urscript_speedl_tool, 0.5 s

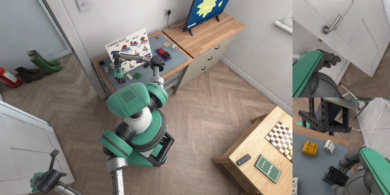R -179 989 691, 0 100 0, 14 0 -99, 27, tips 15 26 124, 23 68 126, 6 68 125, -10 41 58, -21 41 53. L -443 789 -45, 0 100 -1, 100 0 8, 96, tips 15 12 123, 21 -106 124, 4 -106 125, -13 -107 122, -28 -104 102. Base. Camera 1054, 4 88 46, 100 -4 0

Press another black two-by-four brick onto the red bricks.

speedl(in_tool([0.060, -0.045, -0.063, 0.00, 0.00, 0.59]), a=5) # right
rq_move(222) # right
set_thumb([0.000, 0.000, 0.000]) # right
set_index([0.000, 0.000, 0.000]) # right
set_middle([0.000, 0.000, 0.000]) # right
set_ring([0.000, 0.004, -0.005]) # right
set_little([-0.001, 0.002, -0.002]) # right
speedl(in_tool([0.000, 0.000, 0.000, 0.00, 0.00, 0.00]), a=5) # left
rq_move(0) # left
set_thumb([0.000, 0.000, 0.000]) # left
set_index([0.000, 0.000, 0.000]) # left
set_middle([0.000, 0.000, 0.000]) # left
set_ring([0.000, 0.000, 0.000]) # left
set_little([0.000, 0.000, 0.000]) # left
set_base([0.000, 0.000, 0.000])
